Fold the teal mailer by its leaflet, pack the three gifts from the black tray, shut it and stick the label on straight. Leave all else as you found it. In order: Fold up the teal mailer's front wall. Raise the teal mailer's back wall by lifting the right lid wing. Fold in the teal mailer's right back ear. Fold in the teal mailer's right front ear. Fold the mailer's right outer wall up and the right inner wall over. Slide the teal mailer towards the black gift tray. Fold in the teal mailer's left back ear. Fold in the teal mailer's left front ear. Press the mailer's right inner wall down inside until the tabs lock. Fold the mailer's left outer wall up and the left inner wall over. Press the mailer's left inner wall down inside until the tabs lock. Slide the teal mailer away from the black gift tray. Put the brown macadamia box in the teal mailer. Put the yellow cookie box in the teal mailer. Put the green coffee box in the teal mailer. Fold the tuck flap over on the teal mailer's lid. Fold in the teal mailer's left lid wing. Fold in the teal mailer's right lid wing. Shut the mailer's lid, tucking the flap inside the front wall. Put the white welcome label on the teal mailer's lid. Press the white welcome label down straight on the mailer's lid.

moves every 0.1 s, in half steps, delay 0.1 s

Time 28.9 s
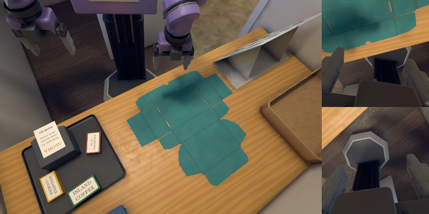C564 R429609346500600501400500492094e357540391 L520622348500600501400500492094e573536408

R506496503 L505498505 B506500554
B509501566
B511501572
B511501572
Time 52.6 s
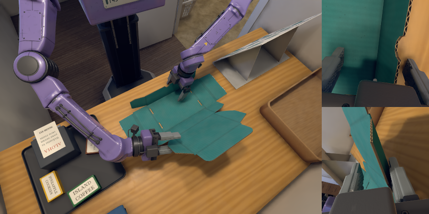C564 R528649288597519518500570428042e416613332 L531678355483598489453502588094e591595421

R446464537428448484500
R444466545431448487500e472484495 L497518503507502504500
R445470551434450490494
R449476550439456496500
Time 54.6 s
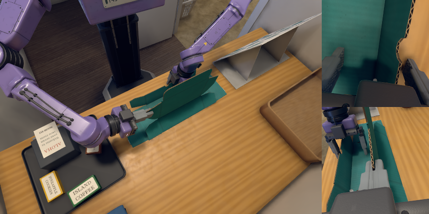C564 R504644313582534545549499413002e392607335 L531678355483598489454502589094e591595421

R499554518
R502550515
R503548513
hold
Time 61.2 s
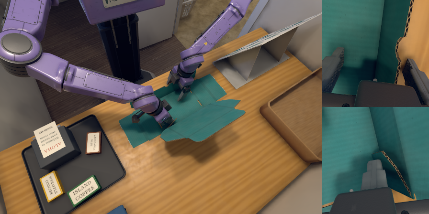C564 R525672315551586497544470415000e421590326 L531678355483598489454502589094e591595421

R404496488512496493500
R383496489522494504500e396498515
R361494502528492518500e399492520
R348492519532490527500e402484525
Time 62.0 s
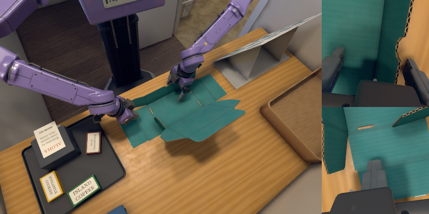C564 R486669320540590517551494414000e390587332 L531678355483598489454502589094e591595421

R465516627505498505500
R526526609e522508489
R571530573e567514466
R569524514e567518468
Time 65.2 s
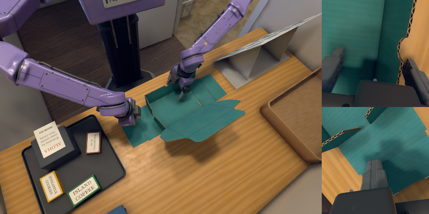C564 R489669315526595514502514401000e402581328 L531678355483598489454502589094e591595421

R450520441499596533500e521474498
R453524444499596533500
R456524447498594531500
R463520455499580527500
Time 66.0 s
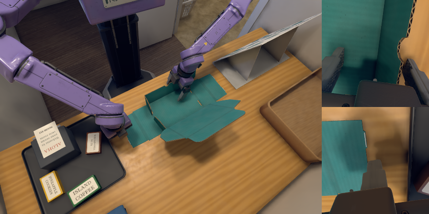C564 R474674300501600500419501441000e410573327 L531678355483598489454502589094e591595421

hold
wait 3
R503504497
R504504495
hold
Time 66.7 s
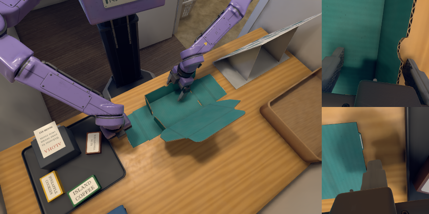C564 R474674299500600499418500443000e410573327 L531678355483598489454502589094e591595421

hold
hold
hold
Re490514499
Re480532499
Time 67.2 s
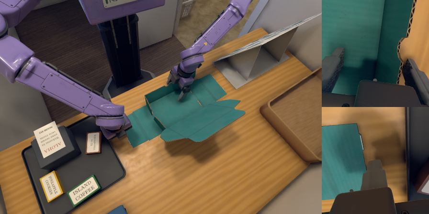C564 R474674299500600500418500443000e410573327 L531678355483598489454502589094e591595421

Re471548498
Re469554500
Re473552501
hold
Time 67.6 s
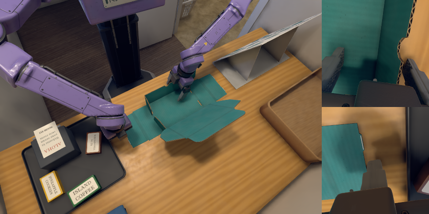C564 R474674299500600500418500443000e407579327 L531678355483598489454502589094e591595421

Re487524501
hold
hold
hold
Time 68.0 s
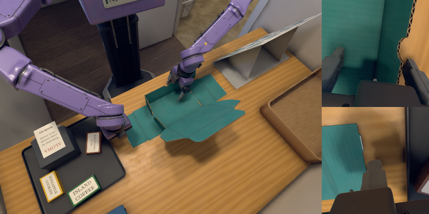C564 R474674299500600499418500443000e404584327 L531678355483598489454502589094e591595421

hold
R502516501
R504528501
R506534502
R506528500
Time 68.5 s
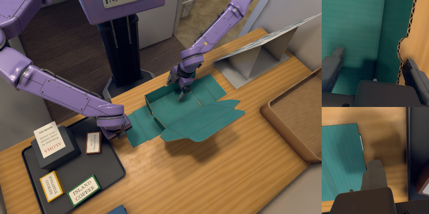C564 R474676299500600500418500443000e404584327 L531678355483598489454502589094e591595421

R508518502
R509510505
R511504505
R513502506
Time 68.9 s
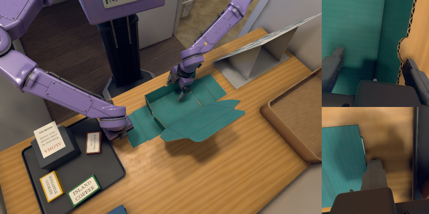C564 R475679300500600499418500443000e406586327 L531678355483598489454502589094e591595421

R514504504
R512502503
R512500503502500499500
R512496503503500495500
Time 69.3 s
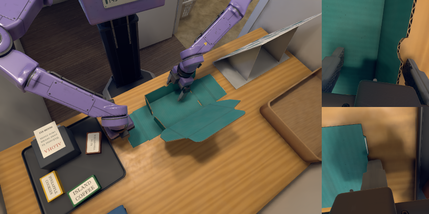C564 R476679300500600499418499443000e407585327 L531678355483598489454502589094e591595421

R510490503503500488500
R510482503499500479500
R512476503496502468500e431504517
R513474506493504459500
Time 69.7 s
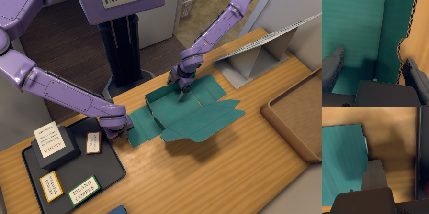C564 R476678300504600500417503444000e405585327 L531678355483598489454502589094e591595421

R515470506494508453500
R516470509497510449500
R518468509503510449500
R520468512510510449500
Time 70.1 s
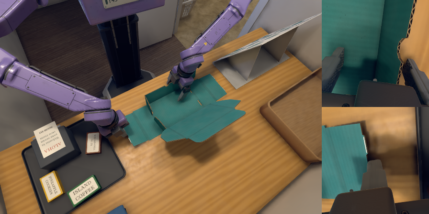C564 R477673301527596495418520447000e392586331 L531678355483598489453502589094e591595421

R524466513518508451500
R525468515525504453500
R531466517529500456500
R535466518532496459500
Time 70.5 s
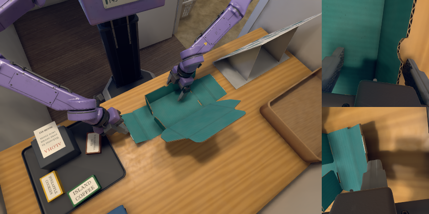C564 R480668303552586499424545453000e382588336 L531678355483598489454502589094e591595421

R542462522535492462500
R549458526536488466500e514530495
R559458533536484473500e528532489
R569460537535482478500
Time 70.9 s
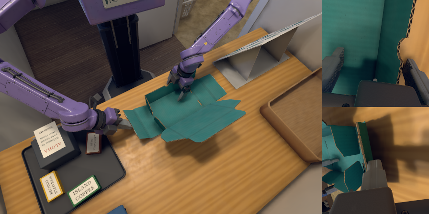C564 R486661307568571516438568462000e381592337 L531678355483598489454502589094e591595421

R577468544529480485500
R581476545525480490500
R581490545518482495500
R574500541513486499500
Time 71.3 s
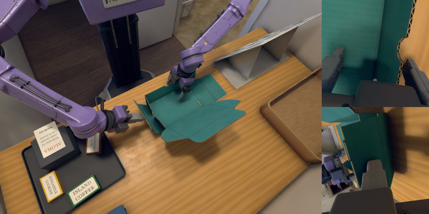C564 R497655313572560535449580468000e389596333 L531678355483598489454502589094e591595421

R556516532502492507500
R540526521497498512540
R527532514495500509540
R526530511496500505540
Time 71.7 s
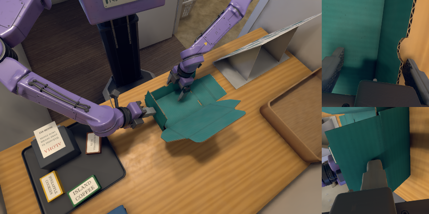C564 R507656320569559542449580469009e398597330 L531678355483598489454502589094e591595421

R526528511496500505525
R526528511495500509523
R526528511488500520500e534488490
R522528510484500529495
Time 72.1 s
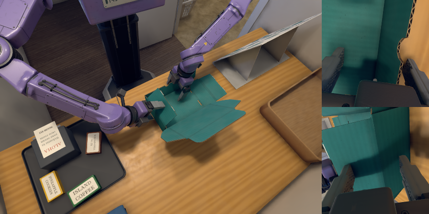C564 R511661322566563541447578467072e402597329 L531678355483598489454502589094e591595421

R519528507477500537500
R512528503474500541497
R508526502474500543500
R504526499474500541496
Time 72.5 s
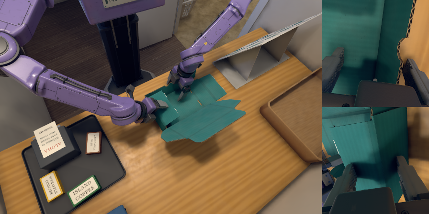C564 R513664323554577533434564460064e409591327 L531678355483598489454502589094e591595421

R502526499474500541500
R503526497474500541495
R501526496475502537500e569458504
R502528494475502531497e561470506
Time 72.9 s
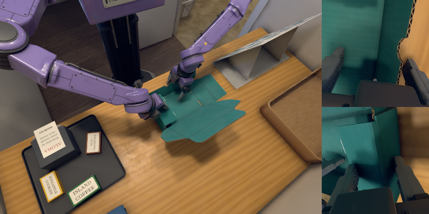C564 R514666324536591522423542452057e420581326 L531678355483598489454502589094e591595421

R500530494476502527500
R500534492477502525494
R501538490475504522497
R501540488472504519495
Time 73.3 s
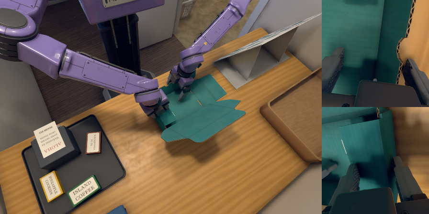C564 R514666323524597510418526449054e427575327 L531678355483598489454502589094e591595421

R500544485470504519500
R500548484468504520489
R498550479462504519500
R506508491502500501500e500500500 L506506491502500501500
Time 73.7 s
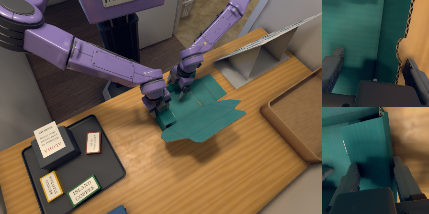C564 R514665323518598497416514448053e433570329 L531678355483598488454503589094e591595421

R506508491508500500510 L506506491
hold
R504508495499500502490
hold
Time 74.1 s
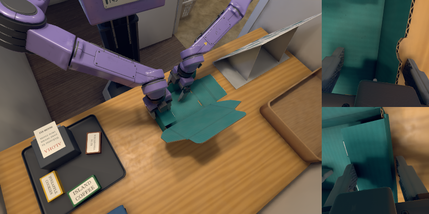C564 R515666323518598498416514448063e433570329 L531678354483598488454503589094e592595421

hold
R499506498497500503500
R497510495496500505500
R496514491496502507495
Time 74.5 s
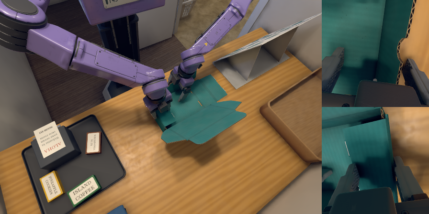C564 R514666322517598497416513448056e433569329 L532678354483598488454503589094e591595421

R494518490494502507500
R494524490492502506500
R501502498500500500491 L501502498500500500500
hold
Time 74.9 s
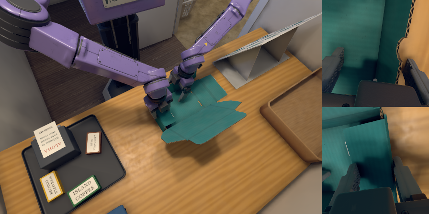C564 R514666322515599495415510448053e435568329 L532678354483598488454503589094e591595421

L501502496
R502502499
hold
hold
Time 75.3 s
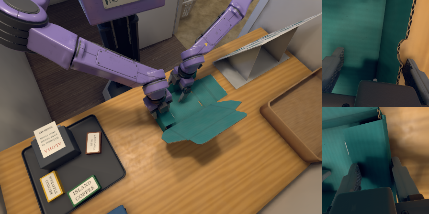C564 R514666322516599496415512448049e434568329 L532678354483598488454503589094e592595421

R500502500499500502506
R500502500499500502510
R500504500499500502504 L500504500
R501506498501500502500 L500508500
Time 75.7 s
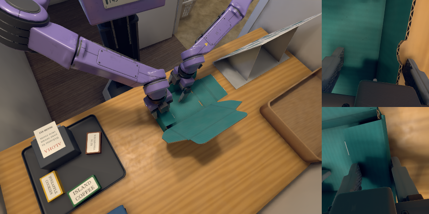C564 R514666322516599496415511448058e434568329 L532678354483598488454503589094e591595421

R499510496499500502500 L500512500
R499514496496500501500 L500514500
R498518493493500502500 L500516500
R498520493491500502500 L500518500
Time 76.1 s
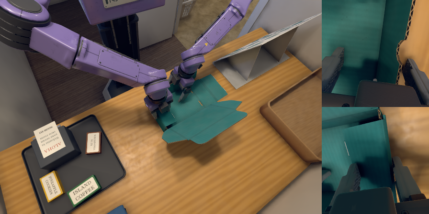C564 R515666322515599496415511448052e435569329 L532678354483598488454503589094e591595421

R496522491491500504500
R492524490489502503500
R491528487489502503500
R488530484488502505500
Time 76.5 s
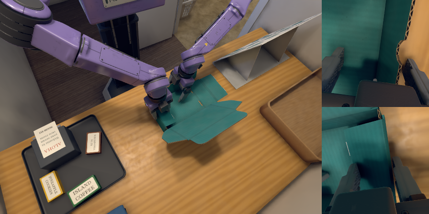C564 R514667322515598491415509448053e436568330 L532678354483598488454503589094e591595421

R486532482486500505500
R486532482488500507500e516508502
R504504495502500501500e500502500 L502504494
hold
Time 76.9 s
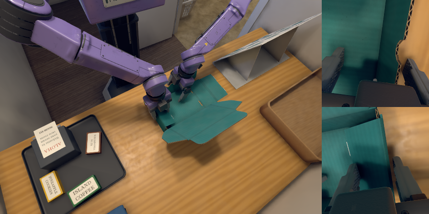C564 R514667321516598486415507447054e436566330 L532678354483598488454503589094e591595421

hold
hold
hold
hold
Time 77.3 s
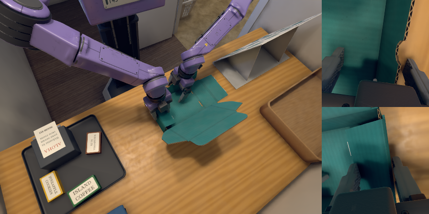C564 R514667321517598490415509448052e436567330 L532678353483598488454503589094e591595421

hold
R497504495 L505498489507494504500
R497502495 L512492480512488509500
L519492468
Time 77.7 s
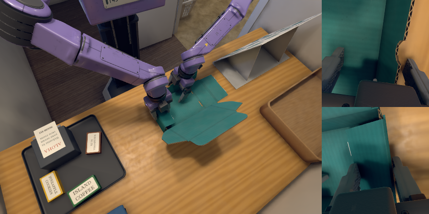C564 R515667321516598489415508448052e436567330 L532678353483598489453502588094e591595421

R499502498 L523494463507492506500
L520498466
L516500471
L512504480
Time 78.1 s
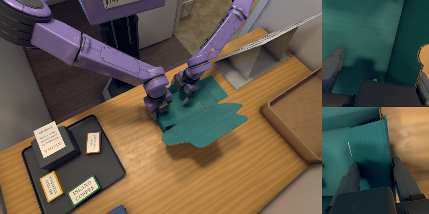C564 R515667321516598489415508448052e436566330 L535677348480598493449496586094e590594418

L510508486
L506512491
L504518495
R500502500502500501500 L503520497
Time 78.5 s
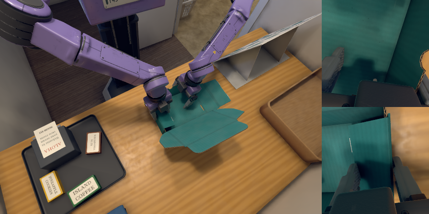C564 R514667321516598488415508448053e436566330 L536677346480598492449496586094e589594417

L501522498
hold
hold
hold
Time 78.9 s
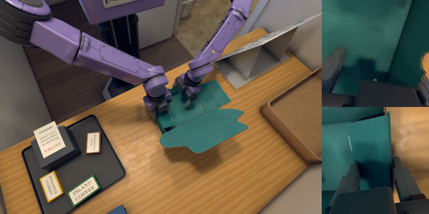C564 R514667321516598489415508448052e436566330 L536677345481598491448498586093e589594417

R505508491514508493500 L499502504e501508504
R504512486525516486500 L497482510503504503500
R504512486525516486500 L495448519503508503500
R502510492515510490495 L489414526502510501500
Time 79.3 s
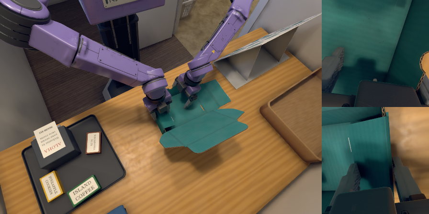C564 R514668320518598494414513451052e434568329 L536677346481598491449498586094e589595417

L487390534500512500500e520450526
R499504502501502498495 L488390530498512499495
R499504502500500500500 L501416498494508507500
R498504499500500500496 L515450461489502516495
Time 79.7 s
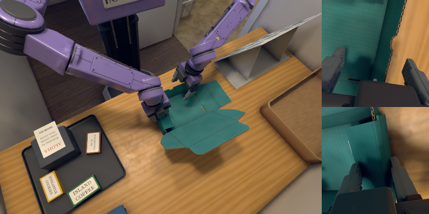C564 R515669319523597499412520456046e431571328 L535662350480598492454498589089e592587421

R487504494 L530482436486500521500
R470504488 L541502426486500521495e499530502
R444504478 L549514428487504519500e496540499
R423504471 L549520433487504519495
